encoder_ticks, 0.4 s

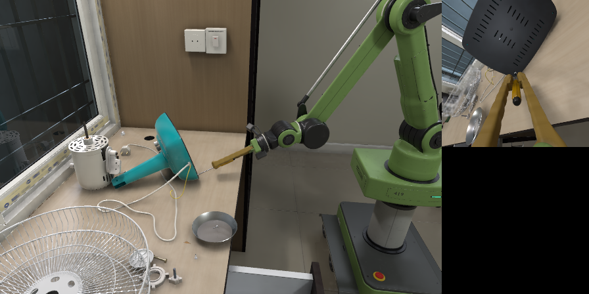R joints 70 28 146 -3 21 -136, 329 -783 54, 30 -88 -37, -81 -3 -59, 10. Torso joints 14. Camera 1252 -644 606, -88 -12 -46, -13 99 0
2839,2370,3706,2011,2290,498,10,14

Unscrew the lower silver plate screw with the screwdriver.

2836,2372,3704,2011,2288,174,0,14
